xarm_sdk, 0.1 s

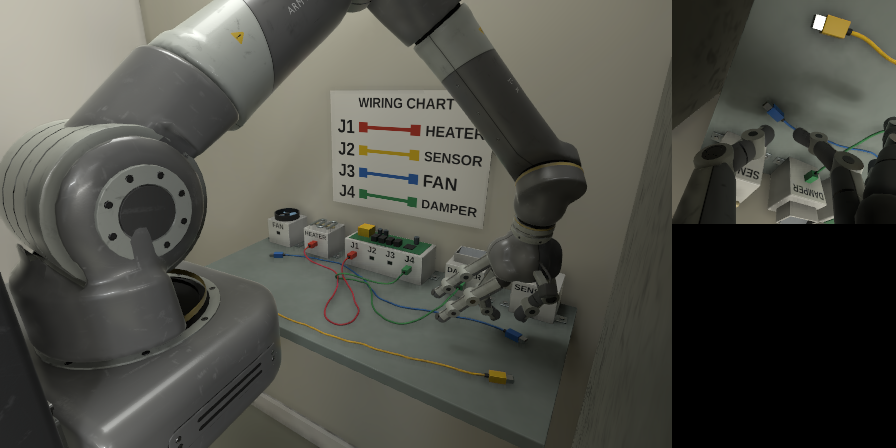R 585 -267 56, 21 10 -97, -42 91 0, 24, tips 0 -25 176, 30 124 157, 0 22 178, -30 125 157. Base. Camera -107 -310 467, 81 48 -35, 50 -87 -2
arm.set_servo_cartesian([584.7, -266.7, 55.6, 179.8, 13.6, -155.5])
arm.set_gripper_position(136)
arm.move_thumb(0.0, -25.2, 176.1)
arm.move_index(30.3, 124.4, 156.9)
arm.move_middle(0.0, 22.4, 178.2)
arm.move_ring(-30.3, 124.6, 156.8)
base.move(0.0, 0.0, 0.0)

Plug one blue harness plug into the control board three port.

arm.set_servo_cartesian([585.5, -269.4, 58.2, 180.1, 1.0, -148.4])
arm.set_gripper_position(137)
arm.move_thumb(0.0, -24.9, 176.1)
arm.move_index(30.3, 124.3, 157.4)
arm.move_middle(0.0, 22.5, 178.1)
arm.move_ring(-30.3, 124.8, 156.5)
